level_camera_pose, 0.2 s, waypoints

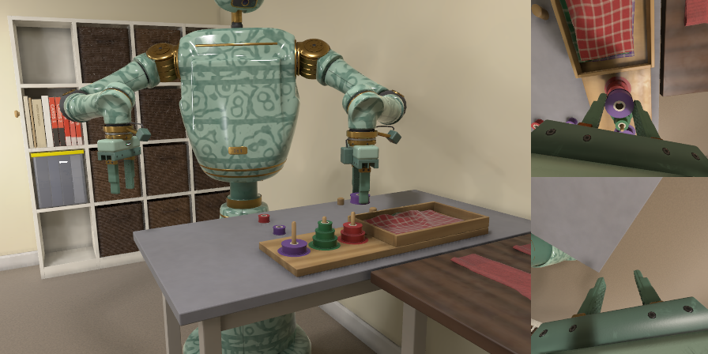R -361 229 1067, -1 100 0, -29 0 -96, 50. L 217 246 996, 0 100 1, 7 1 -100, 45. Base. Camera 1155, 0 20 98, 100 2 0
R410557517499600500471500404050 L554562499500600501507501400045 B500500500

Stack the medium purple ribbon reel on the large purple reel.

L544562495500600500503500400040
